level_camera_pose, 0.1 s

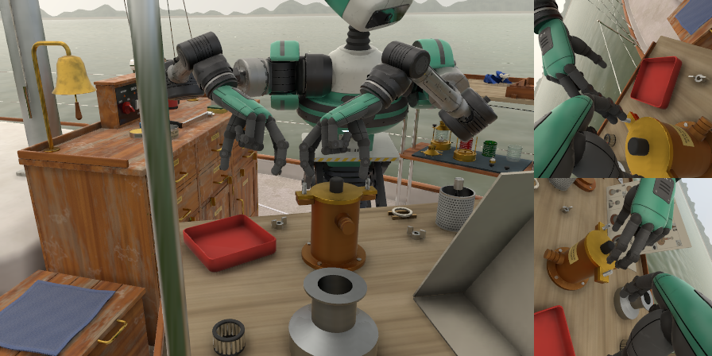R -32 246 729, -7 95 -29, 92 -5 -38, 84, tips 15 -4 124, 23 94 126, 6 97 125, -10 40 66, -21 39 59. L 120 260 734, -6 94 -33, 100 6 -2, 78, tips 15 -1 124, 23 -92 125, 6 -97 125, -10 -40 66, -21 -39 59. Base. Camera 1309, 0 35 94, 100 1 0
R492562432493595471592495462084t500500500i500500500m500500500r500500500l500500500 L530565433494594467600506498078t500500500i500500500m500500500r500500500l500500500 B500500500

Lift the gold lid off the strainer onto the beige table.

R492561432493595471592495462064t500513500i500489500m500488500 L530569433494594467600506498059t500488500i500511500m500512500
